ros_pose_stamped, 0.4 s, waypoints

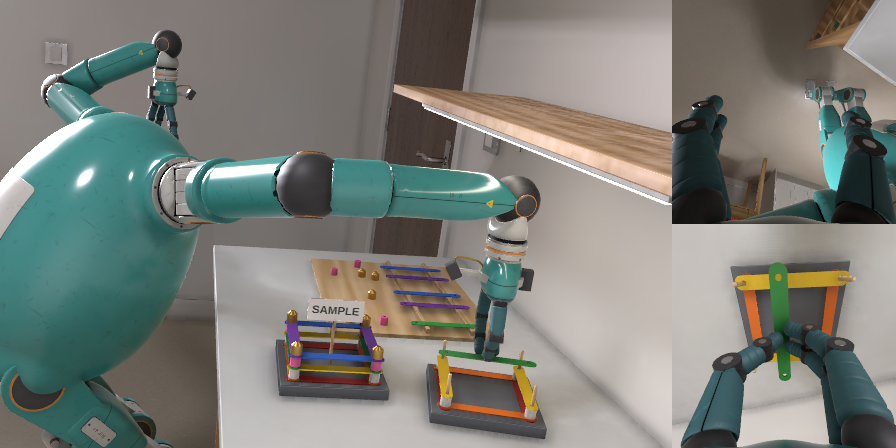R 368 -670 102, 1 1 -100, 64 77 2, 0, tips 0 -9 145, 12 8 147, -12 8 147. L 264 390 236, 0 -1 -100, 0 -100 1, 126, tips 0 75 145, 12 -74 147, -12 -74 147. Base. Camera -450 -1351 537, 58 78 -25, 82 -57 11
right_pose: {position: {x: 0.3684, y: -0.6703, z: 0.1024}, orientation: {x: 0.339, y: 0.941, z: 0.007, w: 0.003}}
right_gripper: {position: 0.0004}
right_thumb: {thumb_x: 0.0000, thumb_y: -0.0093, thumb_z: 0.1454}
right_index: {index_x: 0.0115, index_y: 0.0081, index_z: 0.1466}
right_middle: {middle_x: -0.0115, middle_y: 0.0082, middle_z: 0.1465}
left_pose: {position: {x: 0.2643, y: 0.3897, z: 0.2361}, orientation: {x: 1.000, y: -0.001, z: -0.001, w: 0.005}}
left_gripper: {position: 0.1261}
left_thumb: {thumb_x: 0.0000, thumb_y: 0.0751, thumb_z: 0.1454}
left_index: {index_x: 0.0115, index_y: -0.0740, index_z: 0.1466}
left_middle: {middle_x: -0.0115, middle_y: -0.0740, middle_z: 0.1466}
base: {forward: 0.0000, left: 0.0000, turn_left: 0.000}

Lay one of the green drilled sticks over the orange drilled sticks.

right_pose: {position: {x: 0.3545, y: -0.6941, z: 0.1020}, orientation: {x: 0.341, y: 0.940, z: 0.001, w: 0.001}}
right_gripper: {position: 0.0000}
right_thumb: {thumb_x: 0.0000, thumb_y: 0.0056, thumb_z: 0.1375}
right_index: {index_x: 0.0115, index_y: -0.0030, index_z: 0.1411}
right_middle: {middle_x: -0.0115, middle_y: -0.0029, middle_z: 0.1412}
left_pose: {position: {x: 0.2645, y: 0.3900, z: 0.2359}, orientation: {x: 1.000, y: -0.001, z: -0.001, w: 0.005}}
base: {forward: 0.0001, left: 0.0001, turn_left: 0.000}
